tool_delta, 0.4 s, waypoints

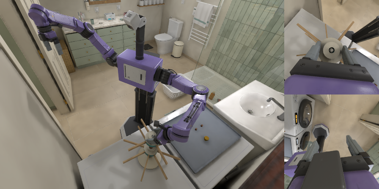R -541 441 824, 0 100 0, -89 0 46, 94. L 88 721 395, -51 79 34, 56 0 83, 70. Base. Camera 1022, 3 70 71, 100 -4 0

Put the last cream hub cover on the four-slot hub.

R500500500 L498500494500500500501 B500500500
